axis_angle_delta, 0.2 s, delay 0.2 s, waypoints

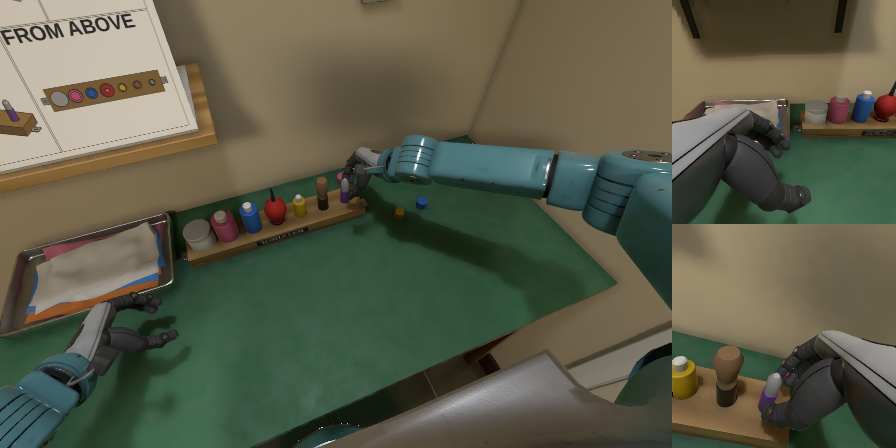R 600 -229 843, 15 40 -91, 97 -25 5, 35, tips 14 22 125, 22 72 126, 4 72 125. L 408 179 862, 23 -57 -79, -93 -38 0, 52, tips 15 -14 124, 21 -81 126, 4 -80 125. Base. Head -20 53. Camera 135 -26 1364, 57 -21 -80, -34 -94 0

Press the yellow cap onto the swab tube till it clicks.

right position: -0.8 -1.8 0.7; rotation: 0.40 0.81 0.44 0.6; gripper: 3.6; thumb: 0.0 0.0 0.0; index: 0.0 0.0 0.0; middle: 0.0 0.0 0.0
left position: 0.0 0.0 0.0; rotation: -0.32 -0.07 -0.95 0.2; gripper: 5.2; thumb: 0.0 0.0 0.0; index: 0.0 0.0 0.0; middle: 0.0 0.0 0.0
base: 0.0 0.0 0.0
